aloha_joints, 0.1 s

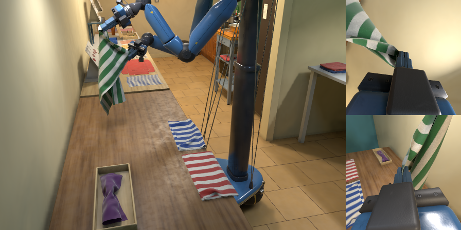R joints -15 8 106 50 -54 -64, 583 63 1184, 56 79 -24, 82 -49 30, 5. L joints -15 31 115 -18 -86 126, 688 126 1347, 88 8 -47, 39 47 80, 2. Torso joints 836. Base. Camera 649 1578 1540, -17 -89 -42, -98 20 -2
[-0.255, 0.544, 2.011, -0.307, -1.507, 2.203, 0.02, -0.264, 0.134, 1.848, 0.874, -0.941, -1.123, 0.05, 0.836, 0.000, 0.000, 0.000]

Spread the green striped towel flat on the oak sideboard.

[-0.256, 0.544, 2.012, -0.307, -1.507, 2.205, 0.00, -0.264, 0.134, 1.848, 0.874, -0.942, -1.124, 0.00, 0.836, 0.000, 0.000, 0.000]
